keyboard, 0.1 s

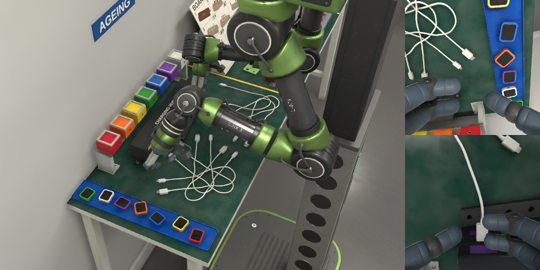R -4 1228 1408, 0 100 -3, -34 -3 -94, 21, tips 0 -19 129, 12 18 131, -12 19 131. L -116 1119 967, -14 98 14, -69 0 -73, 25, tips 0 22 130, 12 -21 131, -12 -21 131. Base. Camera 1292, 0 72 69, 100 0 0

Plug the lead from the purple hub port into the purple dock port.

R> d16 f2 w19 i1 x1
